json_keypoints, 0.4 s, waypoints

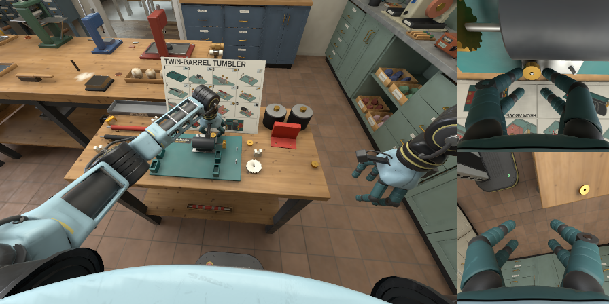R 331 -343 175, 0 0 -100, 98 -21 0, 52, tips 19 -34 131, 19 34 131, -19 34 131, -19 -34 131. L 624 111 40, 27 0 -96, -1 100 0, 28, tips 19 22 131, 19 -22 131, -19 -22 131, -19 21 131. Base. Camera 126 4 582, 58 5 -81, 8 -100 0
{"right": {"points": [330.9, -342.8, 295.2, 295.8, -335.3, 175.1, 366.4, -350.2, 175.2], "thumb": [18.6, -33.9, 130.6], "index": [18.6, 34.4, 131.3], "middle": [-18.6, 34.2, 131.4], "ring": [-18.6, -33.8, 131.2]}, "left": {"points": [591.8, 110.4, 155.4, 623.5, 134.7, 39.8, 623.9, 86.7, 39.7], "thumb": [18.7, 22.0, 131.0], "index": [18.6, -22.3, 131.3], "middle": [-18.6, -22.2, 130.8], "ring": [-18.6, 21.3, 130.7]}, "base": [0.0, 0.0, 0.000]}

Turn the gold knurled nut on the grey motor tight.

{"right": {"points": [331.8, -343.4, 294.6, 296.6, -336.5, 174.5, 367.7, -350.7, 174.7], "thumb": [18.6, -33.5, 130.1], "index": [18.6, 34.4, 130.9], "middle": [-18.6, 33.9, 130.5], "ring": [-18.6, -33.7, 130.7]}, "left": {"points": [571.8, 112.3, 155.9, 603.1, 135.7, 40.1, 603.5, 89.3, 40.2], "thumb": [18.6, 21.9, 130.8], "index": [18.6, -21.1, 130.7], "middle": [-18.6, -21.5, 130.6], "ring": [-18.6, 21.6, 130.5]}, "base": [0.2, 0.0, 0.000]}
